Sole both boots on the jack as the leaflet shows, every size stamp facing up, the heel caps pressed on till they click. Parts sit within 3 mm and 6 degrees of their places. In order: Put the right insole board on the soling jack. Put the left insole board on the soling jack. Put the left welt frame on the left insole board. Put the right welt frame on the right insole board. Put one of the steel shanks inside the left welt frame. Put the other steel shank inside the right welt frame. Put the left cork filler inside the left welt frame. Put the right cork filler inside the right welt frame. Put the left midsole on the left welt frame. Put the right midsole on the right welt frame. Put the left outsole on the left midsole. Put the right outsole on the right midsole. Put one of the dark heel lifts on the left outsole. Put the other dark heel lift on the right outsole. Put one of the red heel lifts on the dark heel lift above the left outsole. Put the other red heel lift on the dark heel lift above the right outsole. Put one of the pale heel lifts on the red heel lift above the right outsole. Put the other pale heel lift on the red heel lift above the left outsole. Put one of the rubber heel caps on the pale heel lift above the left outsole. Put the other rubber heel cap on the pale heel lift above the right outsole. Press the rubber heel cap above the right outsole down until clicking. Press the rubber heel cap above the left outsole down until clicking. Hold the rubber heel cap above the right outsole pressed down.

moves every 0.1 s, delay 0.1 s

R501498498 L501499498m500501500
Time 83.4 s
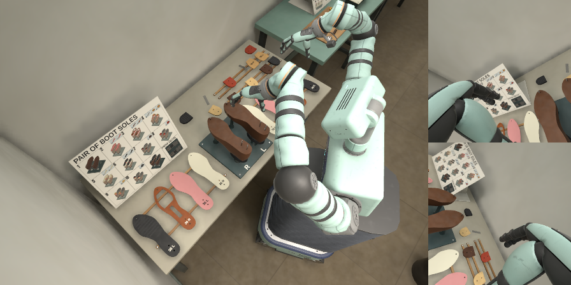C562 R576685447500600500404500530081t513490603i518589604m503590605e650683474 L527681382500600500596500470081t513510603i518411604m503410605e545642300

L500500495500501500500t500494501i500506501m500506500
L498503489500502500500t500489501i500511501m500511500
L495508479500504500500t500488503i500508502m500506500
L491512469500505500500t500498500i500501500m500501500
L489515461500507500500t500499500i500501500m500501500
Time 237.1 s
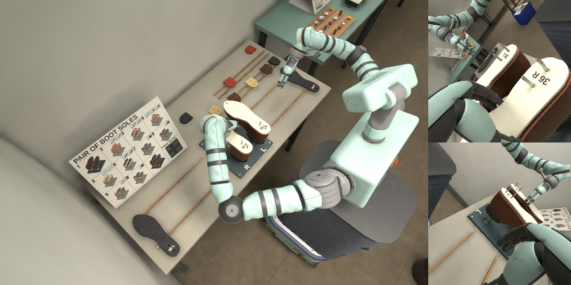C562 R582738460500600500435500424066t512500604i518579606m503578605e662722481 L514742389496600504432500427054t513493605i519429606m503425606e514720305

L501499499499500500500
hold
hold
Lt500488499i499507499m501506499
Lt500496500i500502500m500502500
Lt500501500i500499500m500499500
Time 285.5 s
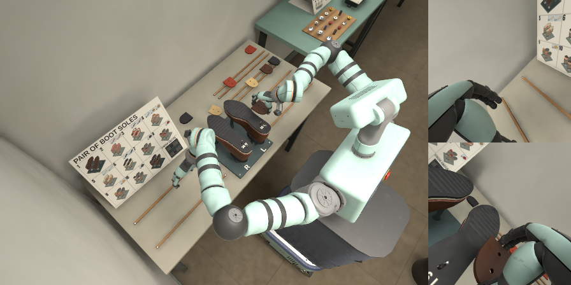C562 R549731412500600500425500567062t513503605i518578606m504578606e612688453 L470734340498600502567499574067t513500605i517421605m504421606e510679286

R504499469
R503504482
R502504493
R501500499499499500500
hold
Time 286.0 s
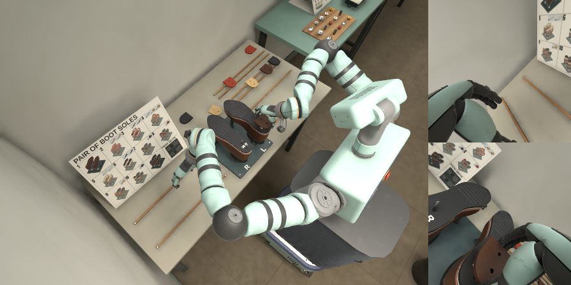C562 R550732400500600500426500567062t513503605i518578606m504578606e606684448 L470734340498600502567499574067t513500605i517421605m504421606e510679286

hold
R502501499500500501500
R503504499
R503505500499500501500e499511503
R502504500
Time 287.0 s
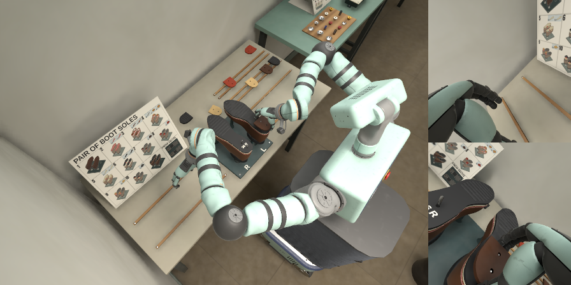C562 R550735399499600499426500567062t513503605i518578606m504578606e606687449 L470734340498600502567499574067t513500605i517421605m504421606e510679286

hold
R502499500
R502502500
R502505500501500500500
R502507500
R502506500501500501500
R501503500
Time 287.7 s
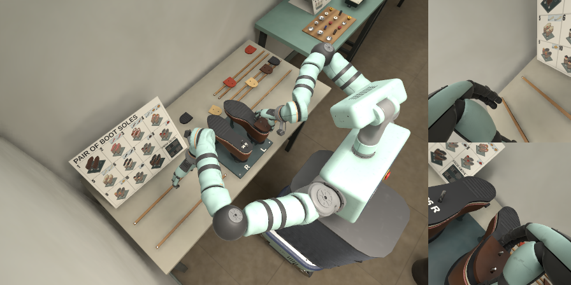C562 R551738400499600500426499567062t513503605i518578606m504578606e605688449 L470734340498600502567499574067t513500605i517421605m504421606e510679286

Rt499510500i499493500
hold
hold
Rt500505500i500497500m500498500
Rt501500500i501500500m500499500
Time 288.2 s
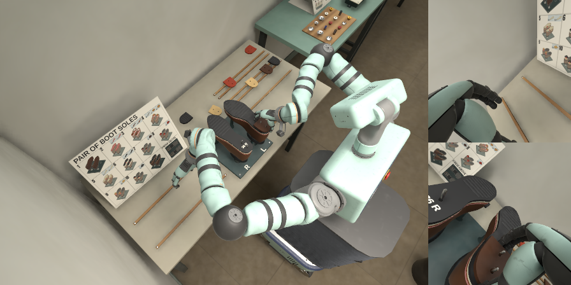C562 R550739400499600501426499567062t512503605i517578605m504578606e605689449 L470734340498600502567499574067t513500605i517421605m504421606e510679286

Rt500499500i500501500m500501500
Rt500499500i500502500m500502500
Rt500498500i500502500m500503500
Rt500498500i500503501m500503500
Rt500496500
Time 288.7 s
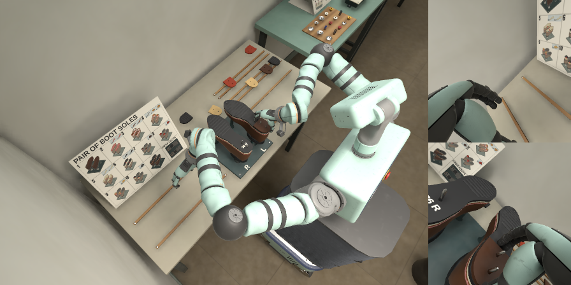C562 R550739400499600501426499567068t513500605i518581606m504581606e605689449 L470734340498600502567499574067t513500605i517421605m504421606e510679286

Ri500500499
R502497500t500497500i500499499
R502493500
R502488499i500502500
R502483499i500501500
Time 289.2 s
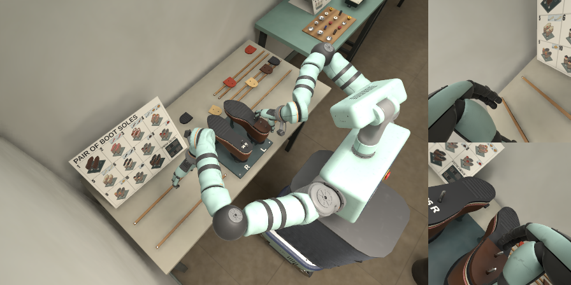C562 R551736399499600501426499567073t513496605i518582605m504582606e606687448 L470734340498600502567499574067t513500605i517421605m504421606e510679286

R502482500
R501485500e502497501
R501490500
hold
hold
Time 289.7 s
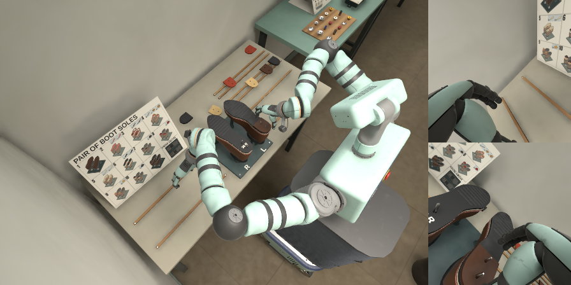C562 R551730399499600501426499567073t513496605i518582605m504582606e607684448 L470734340498600502567499574067t513500605i517421605m504421606e510679286

hold
R503497507
R505495516
R507496528
R509498539
R510504546e532525527
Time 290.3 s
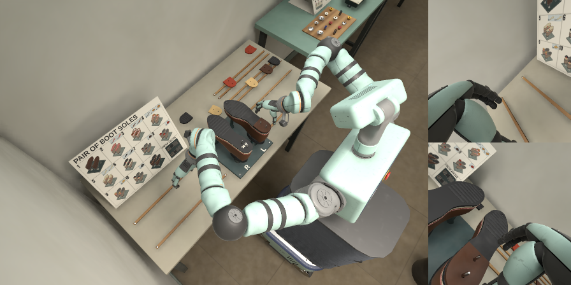C562 R552729409498600500426499567073t513496605i518582605m504582606e616687456 L470734340498600502567499574067t513500605i517421605m504421606e510679286

R511508549500501500500e534530525
R511512550500502500500
R510514549500502500500
R510516548501503500500
R510517548501503500500
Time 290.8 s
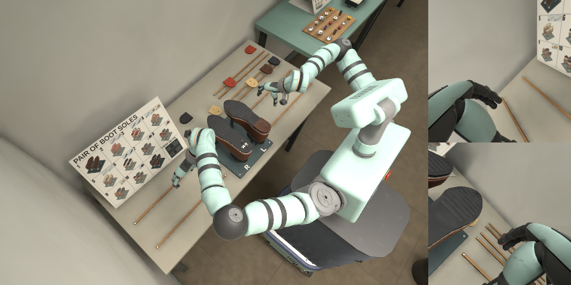C562 R557735433499600500427499568073t513496605i518582605m504582606e632699466 L470734340498600502567499574067t513500605i517421605m504421606e510679286

R511518548500503500500
R511518548500504500500
R510518547500503500500
R510518547501503500500
R510518547
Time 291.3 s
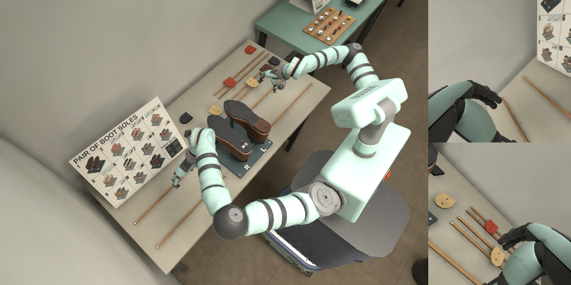C562 R562746460499600499431500572073t513496605i518582605m504582606e649709470 L470734340498600502567499574067t513500605i517421605m504421606e510679286

R510519547500502500500
R510518547500501500500
R511517547
R510517547501499501500
R509517546501498501500
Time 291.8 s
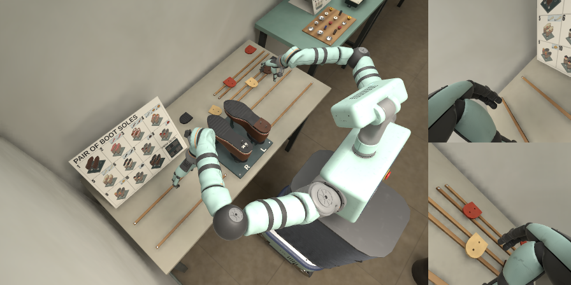C562 R568758490500600500433500574073t513496605i518582605m504582606e659716470 L470734340498600502567500574067t513500605i517421605m504421606e510679286

R510518546500497500500
R509519546500496500500
R508519542501495500500
R507518536501495500500
R505515524500496501500
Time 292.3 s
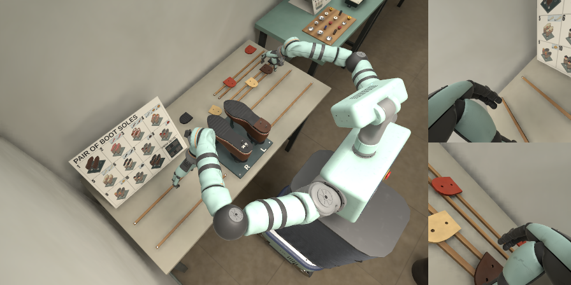C562 R573769515501600500427501569073t513496605i518582605m504582606e657722469 L470734341498600502567500574067t513500605i517421605m504421606e510679286

R502511513
R501505505
hold
hold
hold
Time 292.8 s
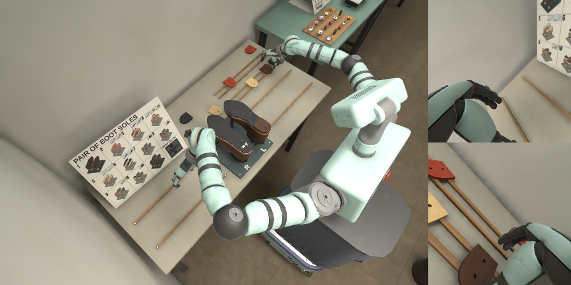C562 R573774521500600499426500567073t513496605i518582605m504582606e655724469 L470734340498600502567500574067t513500605i517421605m504421606e510679286

hold
R499498498
R499498497
hold
hold
R500505499
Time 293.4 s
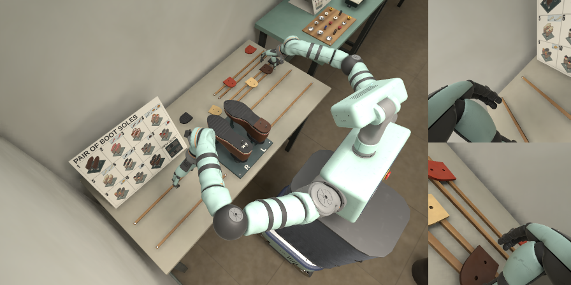C562 R573774521500600499426500567073t513496605i518582605m504582606e655724469 L470734340498600502567500574067t513500605i517421605m504421606e510679286

R500513499
R501516499501500500500
R501516498
R501513498
R501509499
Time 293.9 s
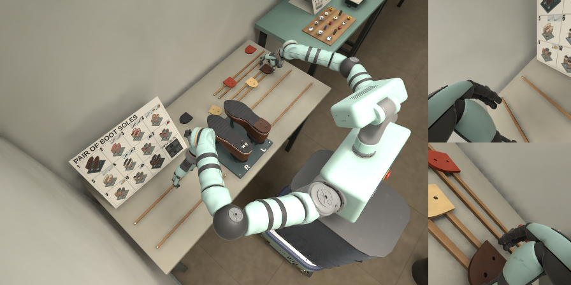C562 R573782520500600500426500567073t513496605i518582605m504582606e654728468 L470734341498600502567500574067t513500605i517421605m504421606e510679286

R500503499500500500500
hold
R501498499
Rt500502500i500497500m500498500
Ri500499500m500500499
Rt500506501i500496501m500498500
Rt500503500i500498500m500497500
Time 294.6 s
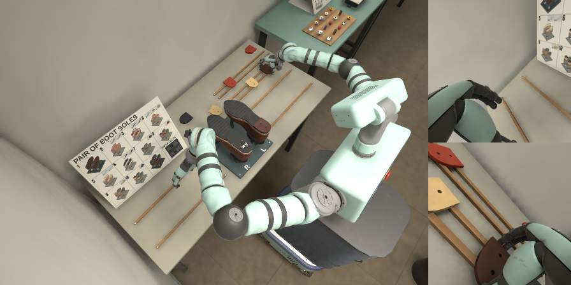C562 R573784521500600500426500567070t513498605i518581605m504581605e654729468 L470734340498600502567500574067t513500605i517421605m504421606e510679286

Rm500499500
Rt500499499i500501499m500498500
Rt500501500i500499500
Rt500506501i500496501m500497500
Rt500511501i500492501m500495500
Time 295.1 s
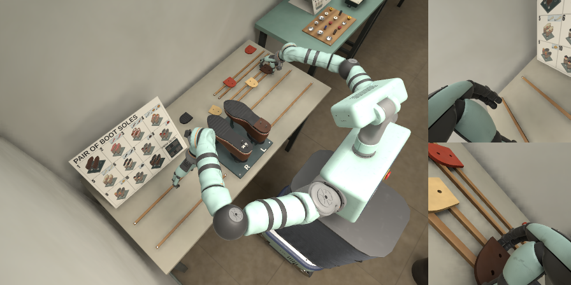C562 R573784521500600500426500567065t513501605i518578605m504579605e654729468 L470734340498600502567500574067t513500605i517421605m504421606e510679286

Rt500511500
hold
hold
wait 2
R500497499
R500491499
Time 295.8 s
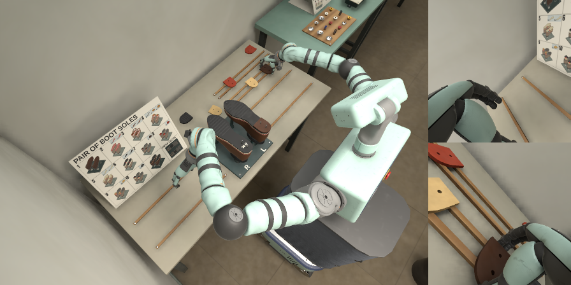C562 R573784521500600500426500567062t513503605i518577606m504577605e654729468 L470734340498600502567500574067t513500605i517421605m504421606e510679286

R500484497
R498480488500503500500
R494477478500506500500
R490475467500509500500
R487474458500512500500
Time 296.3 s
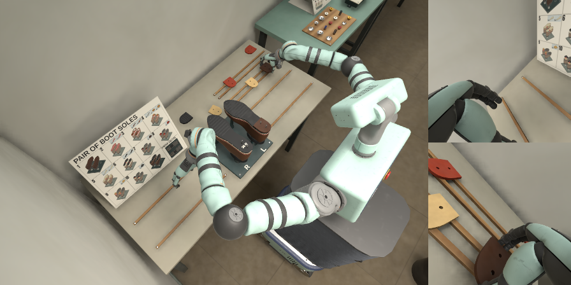C562 R571775514500600500430500571062t513503605i518577606m504577605e656724469 L470734340498600502567500574067t513500605i517421605m504421606e510679286

R485474455500513500500
R485474454499513500500
R485474454499513500500
R485475454499512499500
R484475454500511499500
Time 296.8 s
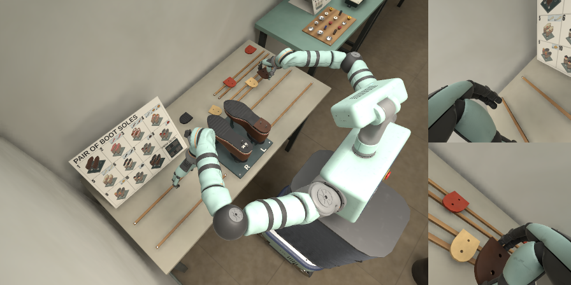C562 R562761489500600500450500586062t513503605i518577606m504577605e649719469 L470734340498600502567500574067t513500605i517421605m504421606e510679286

R484474454500511500500
R485474454499510500500
R485475454499508499500
R485475453499506499500
R485475453500505500500
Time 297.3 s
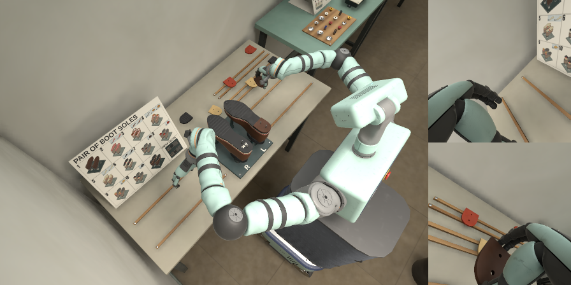C562 R554748464500600500466500594062t513503605i518577606m504577605e631710466 L470734340498600502567500574067t513500605i517421605m504421606e510679286

R485476453500503500500
R486477453
R486478453499499500500t502509501i499494500
R486480452499497500500
R487482451499494500500e473475477
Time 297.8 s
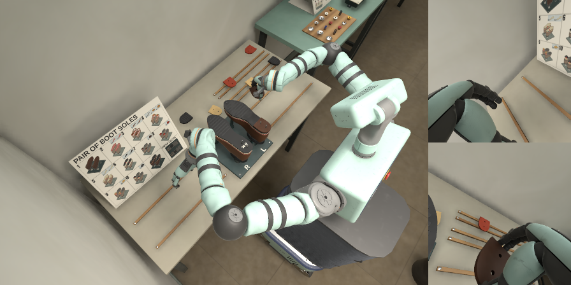C562 R545736438500600500468500595062t513502605i518577606m504577605e613694456 L470734340498600502567500574067t513500605i517421605m504421606e510679286

R487484451500492500500e474478475
R488486451500490500500t499510500
R488488451499489500500
R488491450499487500500
R488493449499486501500e476506475
